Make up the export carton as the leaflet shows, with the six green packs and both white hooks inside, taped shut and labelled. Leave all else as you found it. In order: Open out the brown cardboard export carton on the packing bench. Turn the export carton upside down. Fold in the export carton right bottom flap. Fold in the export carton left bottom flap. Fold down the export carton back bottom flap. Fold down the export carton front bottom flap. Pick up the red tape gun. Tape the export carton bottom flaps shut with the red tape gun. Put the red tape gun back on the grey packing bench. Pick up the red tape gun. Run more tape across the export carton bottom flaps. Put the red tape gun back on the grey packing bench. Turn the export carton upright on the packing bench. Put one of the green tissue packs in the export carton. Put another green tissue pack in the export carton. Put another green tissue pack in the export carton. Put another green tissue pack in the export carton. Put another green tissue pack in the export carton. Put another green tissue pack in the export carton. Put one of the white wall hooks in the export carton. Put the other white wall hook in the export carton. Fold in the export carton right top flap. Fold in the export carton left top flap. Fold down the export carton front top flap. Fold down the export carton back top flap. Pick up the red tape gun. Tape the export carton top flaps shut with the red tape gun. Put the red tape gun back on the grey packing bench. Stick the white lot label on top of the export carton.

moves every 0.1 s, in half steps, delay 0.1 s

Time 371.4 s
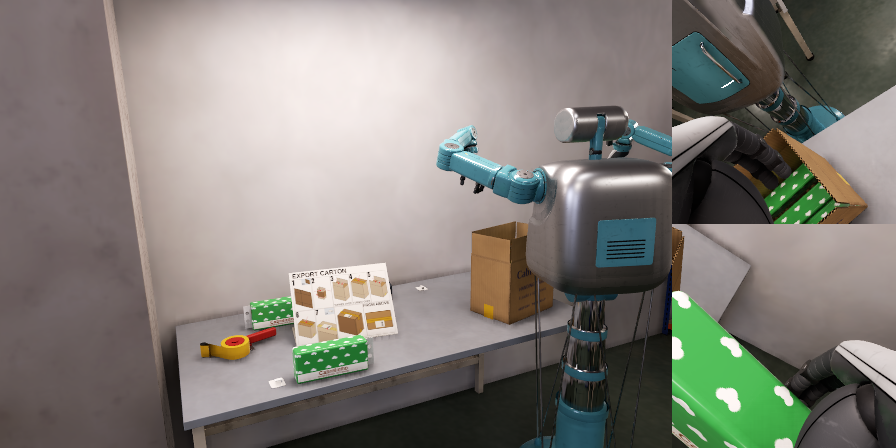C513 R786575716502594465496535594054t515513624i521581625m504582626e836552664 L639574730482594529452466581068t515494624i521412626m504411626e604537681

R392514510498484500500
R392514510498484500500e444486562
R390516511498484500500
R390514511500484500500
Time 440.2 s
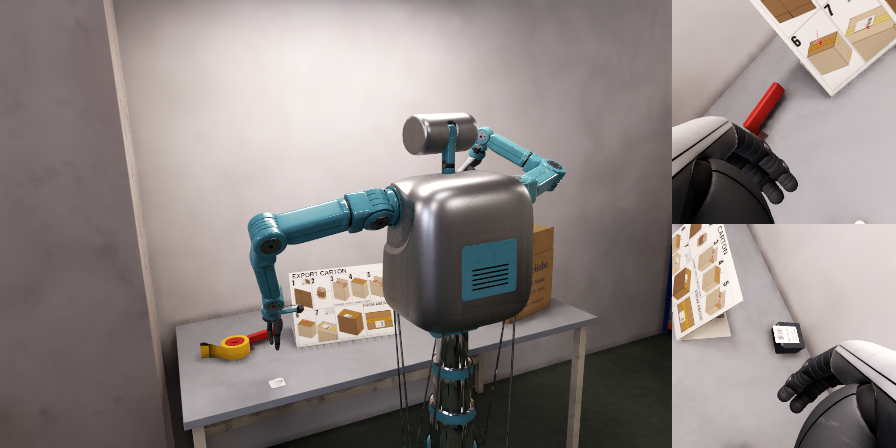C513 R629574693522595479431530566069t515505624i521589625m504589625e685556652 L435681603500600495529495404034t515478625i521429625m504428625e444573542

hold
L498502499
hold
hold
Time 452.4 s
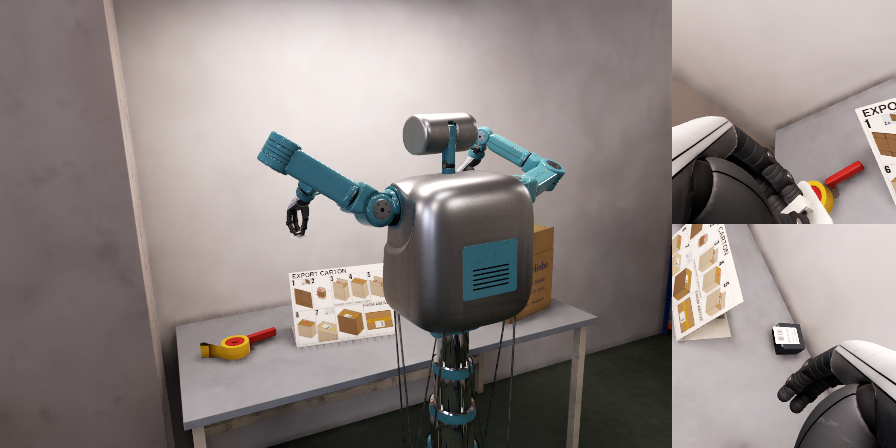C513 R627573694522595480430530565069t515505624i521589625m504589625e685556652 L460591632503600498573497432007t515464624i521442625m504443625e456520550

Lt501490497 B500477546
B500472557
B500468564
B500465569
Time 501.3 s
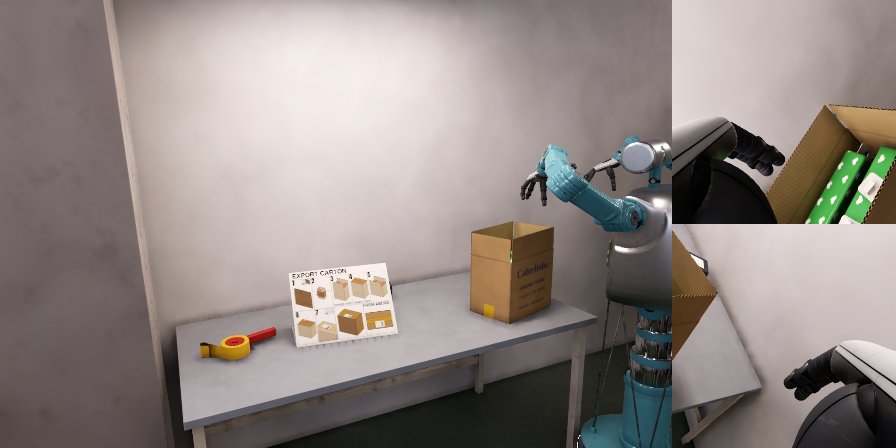C513 R800586762493600505422491562096t516488623i521606624m504606626e889569743 L696586697498600509520509402096t515512623i521395625m504393626e676557602

hold
hold
hold
hold
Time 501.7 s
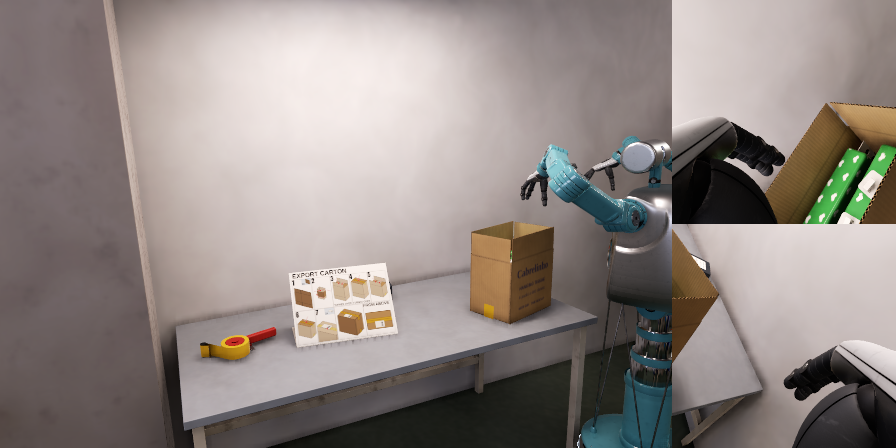C513 R799586761493600505421491561096t516488623i521606624m504606626e889569745 L695586696498600509521509403096t515512623i521395625m504393626e678557602

hold
hold
hold
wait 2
Lt500505498i500493497m500498498
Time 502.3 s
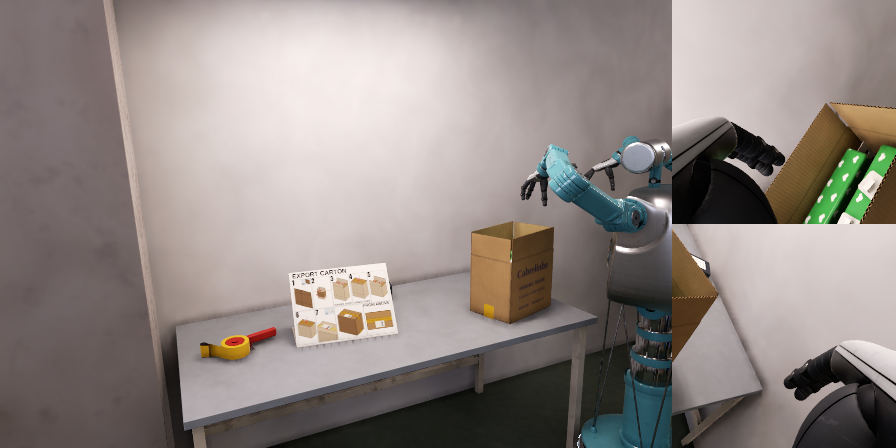C513 R800586762493600505422491561096t516488623i521606624m504606626e889569745 L696586697498600508521509403096t515512623i521395625m504393626e678557602

Lt499512494i500487494m500490494
Lt499519489i500481488m500482488
Lt501518487i500481486m500482487
Lt504513489i500487489m500490491
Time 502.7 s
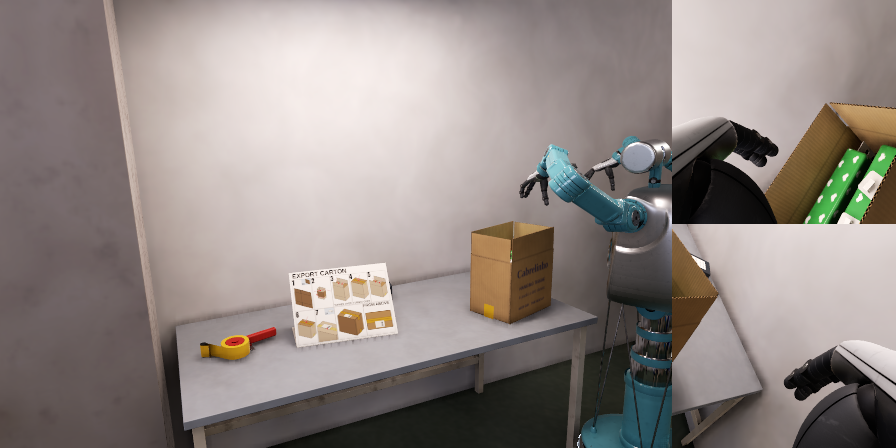C513 R800586762493600505422491561096t516488623i521606624m504606626e889569745 L696586697498600508521509403096t514527615i521381617m504380617e678557602

Lt503507493i500492492m500493493
Lt499502497
Li500499498m500497498
hold
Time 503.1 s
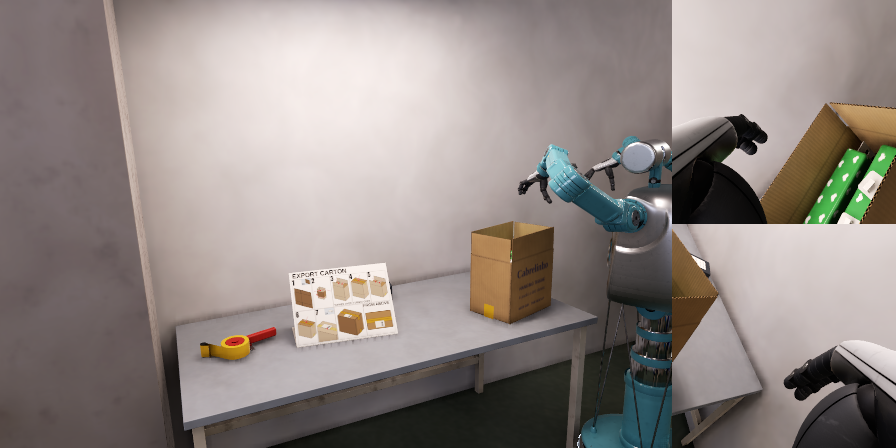C513 R800586762493600505421491561096t516488623i521606624m504606626e889569745 L696586697498600508521509403096t516536606i521370607m504370608e678557602

hold
Ri501500500
hold
Ri502500500m501501500
Rm502501500
Ri502501500
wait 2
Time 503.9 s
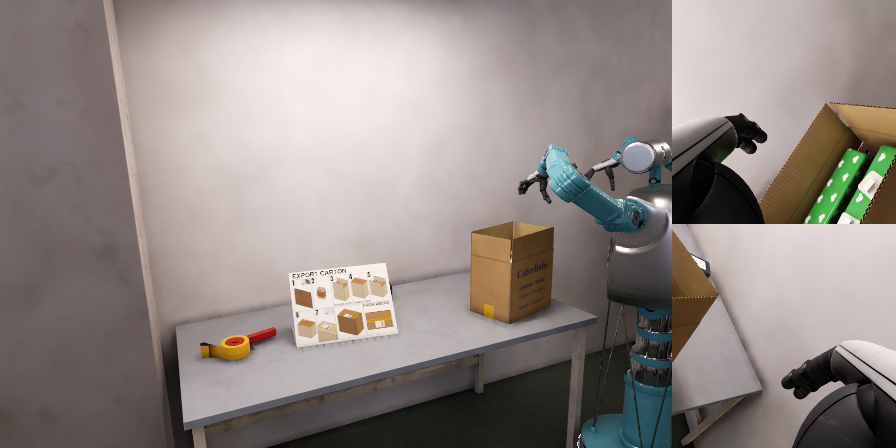C513 R800586762493600505421491561096t516488623i523604625m506607626e889569745 L696586697498600508521509403096t515536606i521370607m504370608e678557602

hold
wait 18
R490508502500496500500 L496506502500506500500
R479516504500490503500 L489512504500512503500
R461528507501484506500 L480520509499522504500
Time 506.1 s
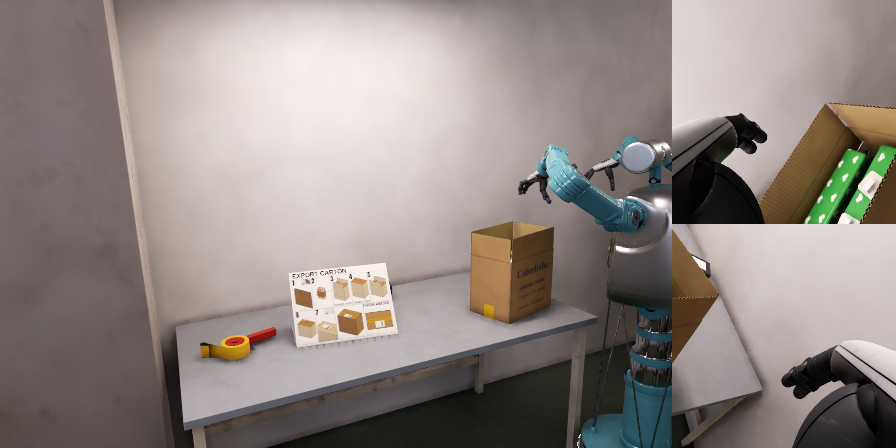C513 R799587762493600505421491560096t516488623i524606624m506607626e889569745 L696586697498600509519509402096t515536606i521370607m504370608e677558602

R448540510501478506500 L474528513499530504500
R439546512502472507500 L471534513501534506500
R435548514502470507500 L470534514501536506500
R435550514501472508500 L470534514499536507500
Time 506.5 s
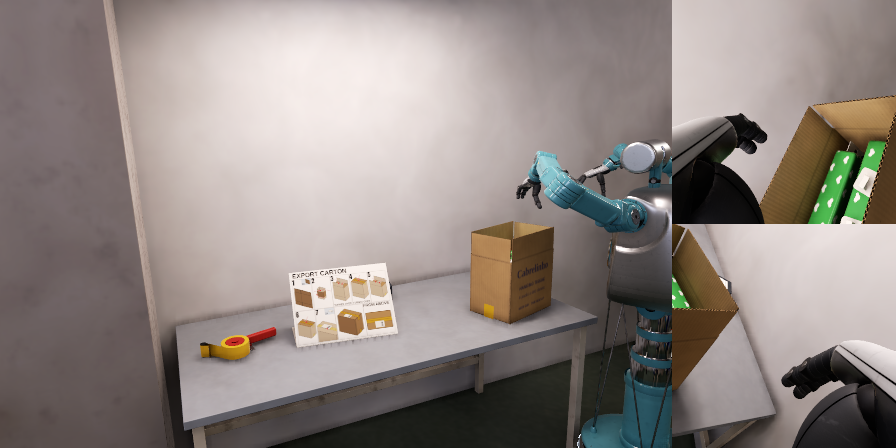C513 R788594763489599504413488547096t516488623i524606624m506607626e885570749 L690592699496600509499509400096t515536606i521370607m504370608e674564602

R436550512502472510500 L470536514499538507500
R436550512502470510500 L470536514501538506500
R435548514501470508500e457506527 L469534513501536506500
R435548514502472507500 L469534513499536507500
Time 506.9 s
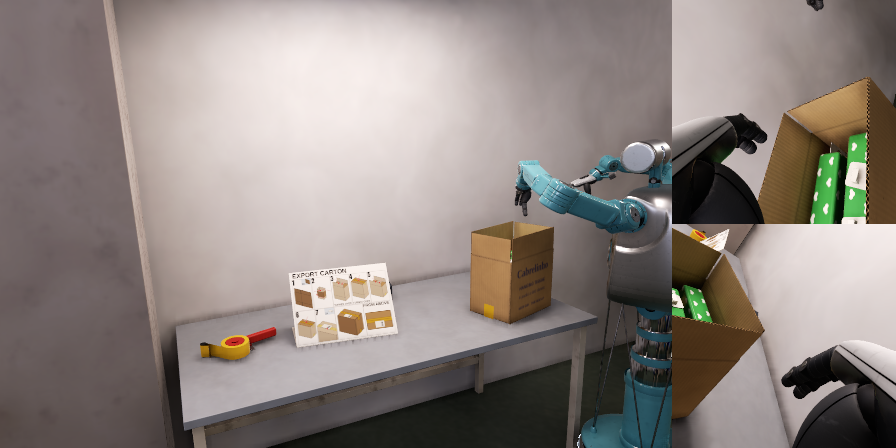C513 R774605766482598502405482527096t516488623i524606624m506607626e877573755 L684600702494599510471508405096t515536606i521370607m504370608e671568605

R435550514504472508500 L470536514499538507500
R435550514502472510500 L470536514499538507500
R436550515501472508500 L469534513499538507500
R435548514501470508500 L469534513499538507500
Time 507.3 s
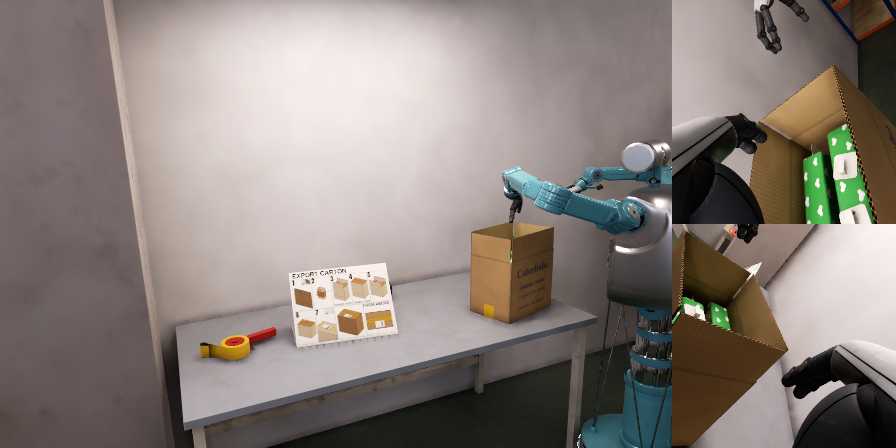C513 R760616769477597499403477506096t516488623i524606624m506607626e866576761 L677607705492599511445505416096t515536606i521370607m504370608e669569611

R435548514501470508500 L469534516501536506500
R437548514502472507500 L470534514501534506500
R444544511502476507500 L474532513501532506500
R457532509502482507500 L480524509501526506500
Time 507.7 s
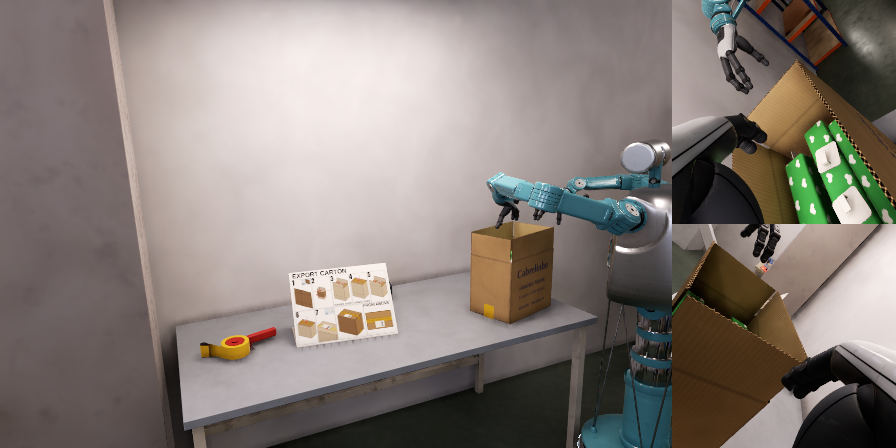C513 R745626771473596494405472485096t516488623i524606624m506607626e851586766 L670615708492599513425502434096t515536606i521370607m504370608e667570619

R472522506502488504500 L485514506499516504500
R487510503 L493506502500508503500
R497502500502498501500
R500500500
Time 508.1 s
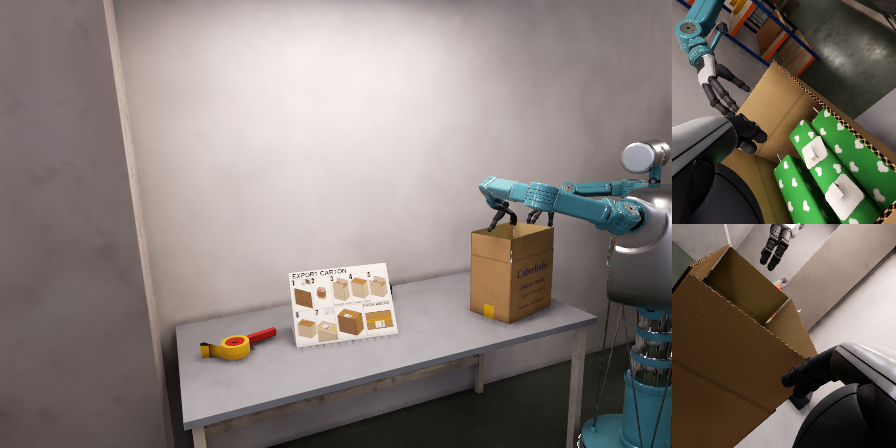C513 R739631772471595492408470475096t516488623i524606624m506607626e843592768 L667618710491599514416500445096t515536606i521370607m504370608e667571624

hold
hold
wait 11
R489506494
R477510484e479494501 L502502501
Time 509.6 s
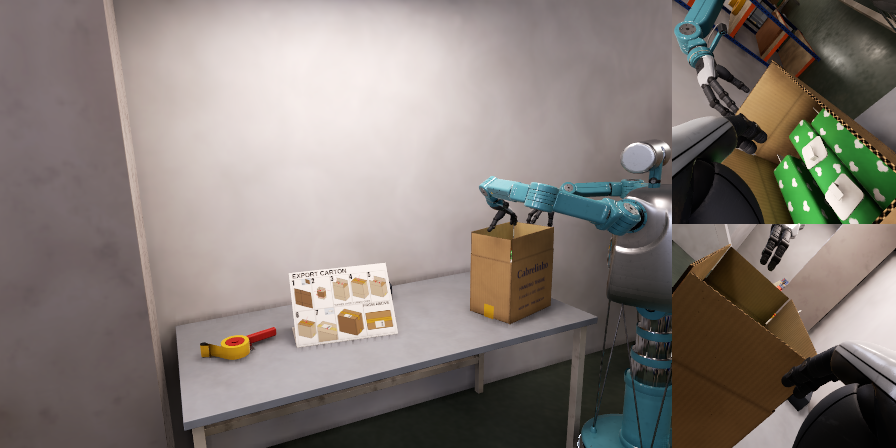C513 R739631772470595492408469475096t516488623i524606624m506607626e843592768 L667618710491598515416500445096t515536606i521370607m504370608e667571624

R462516474e466492501 L503514503
R450516467 L506530505
R445518463 L514550509
R443516462 L524564515
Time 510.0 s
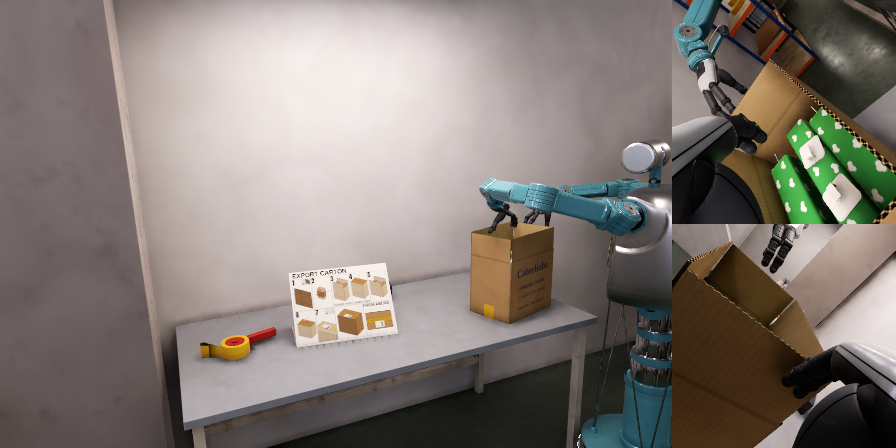C513 R731634767470595492408469475096t516488623i524606624m506607626e837591768 L668621710491598515416500445096t515536606i521370607m504370608e667572624

R443526462 L536560522
R444538465i500503499 L547548531
R450552470e449516490 L557538538
R459562474i500505498 L562536541
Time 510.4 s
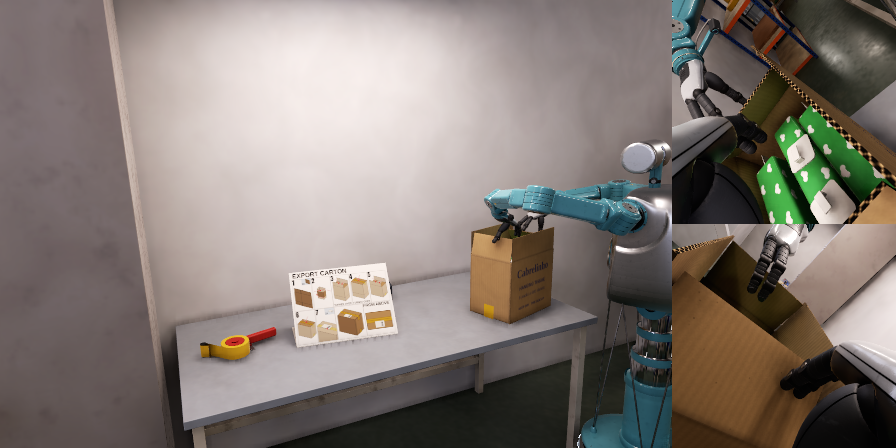C513 R720639760470595492408469475096t516488623i523602625m506607626e826593766 L675633715490598514416500445096t515537606i521370607m504370608e666574628

R474556481 L561544536
R486544489i501500500 L554552531
L541554523
R503504503 L527556514t501500500
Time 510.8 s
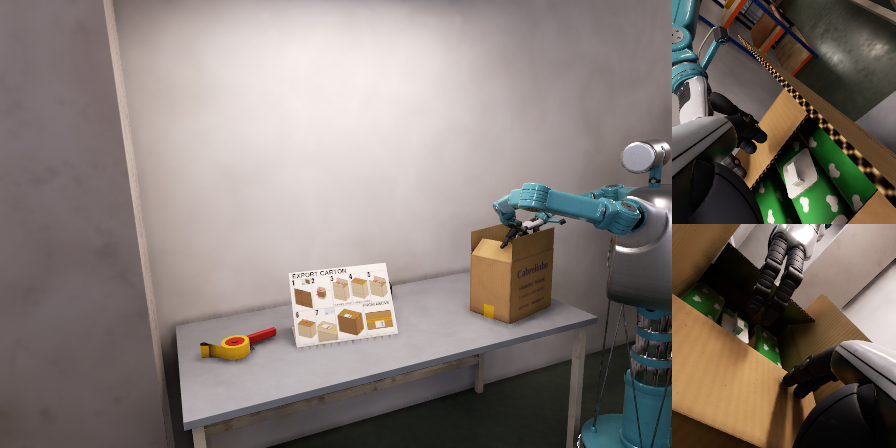C513 R713649756469595492408468475096t516488623i524607624m506607625e819598764 L687642723490598514416500445096t514537606i521370607m504370608e667573637

R511482512500500497500i500499500m501498500 L515546507t502499501
R519458521 L509530502
R526436529m500499500 L506518499
R528426533e528464507 Lt502499502i500500501
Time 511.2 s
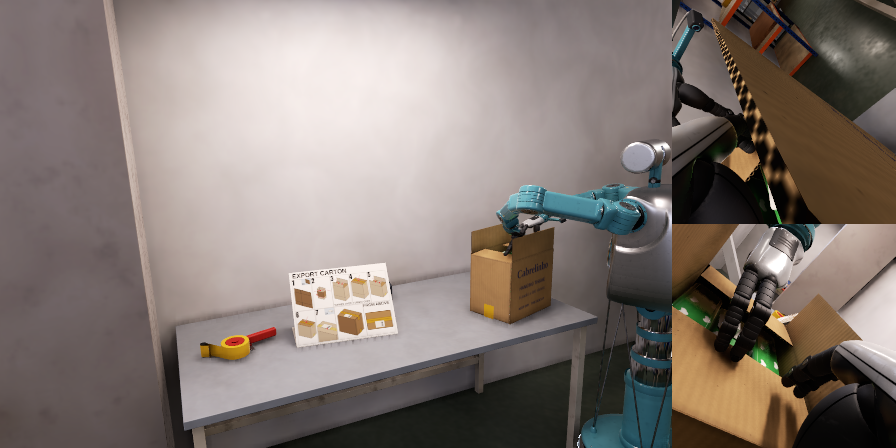C513 R715645758470595492408469475096t516488623i524605624m507606625e822596765 L691650725490598515416500445096t514537605i521370606m504369607e667576641

R524424540e522464505 Lm501501501
R517426545e512472502
R505434548e494478498 Lt503498502
R491448549
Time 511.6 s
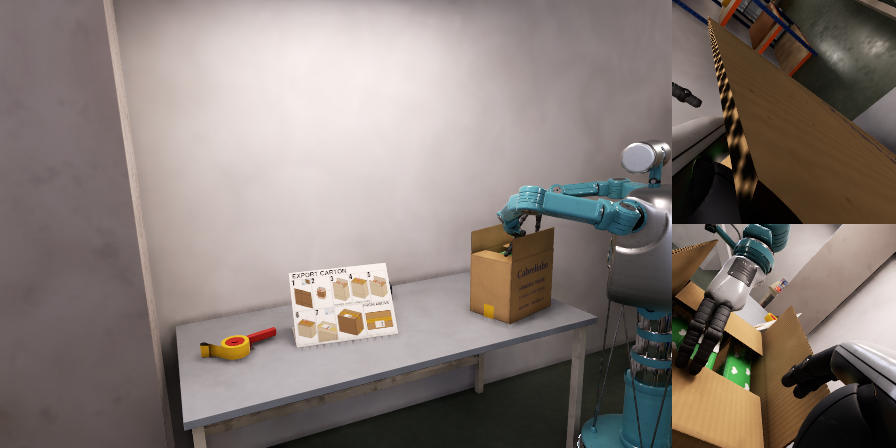C513 R720629766470595492408469475096t516488623i524605624m507606625e826589766 L691651725490598515416500445096t514537606i521370607m504369608e666577642

R471472546 Li501501500m501501501
R453496539
R448524520
R454542499 Lm501501501
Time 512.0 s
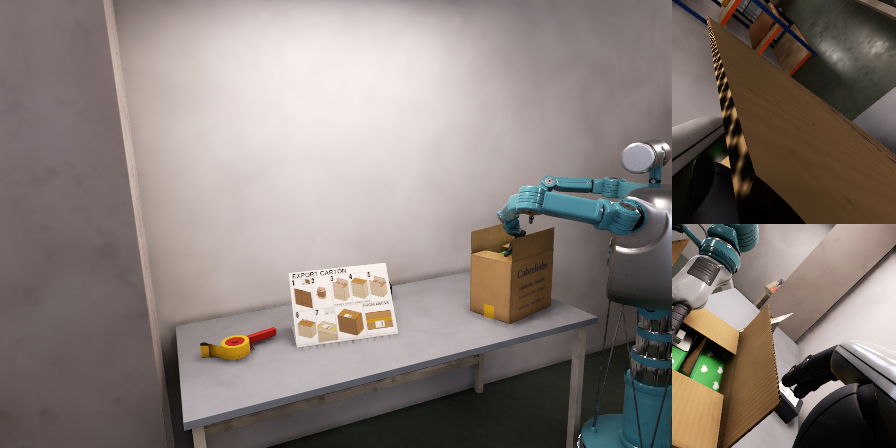C513 R715622775470595491408469475096t516488623i524605624m507606625e817589764 L691651725490598515416500445096t515537606i521370607m504369608e666577642

R475550474
R497550453e519510508
R520542441 Li501500501
R533538434 Lt502498502
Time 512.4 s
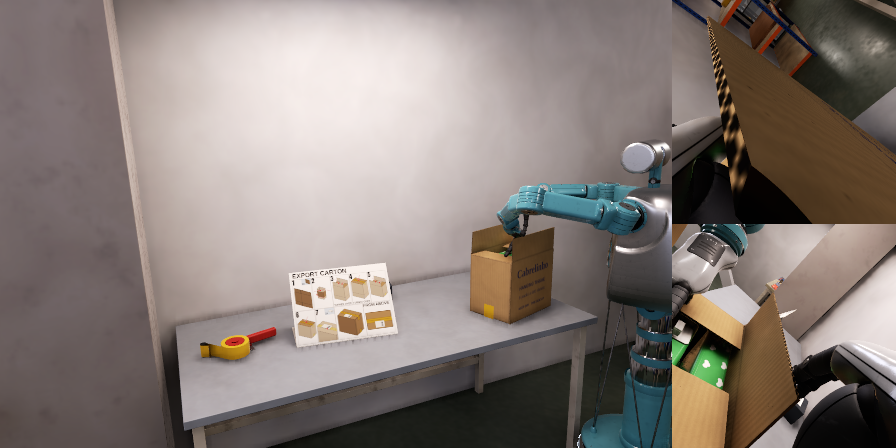C513 R709632771470595492408469475096t516488623i523606624m506606625e813593762 L691651725490598515416500445096t515537606i521370607m504369608e666577642

R537548435
R534560440i503495502 L501504498m501501501
R526566452i503494503 L500494497m501501501
R517564467i503493503e507512501 L500478497
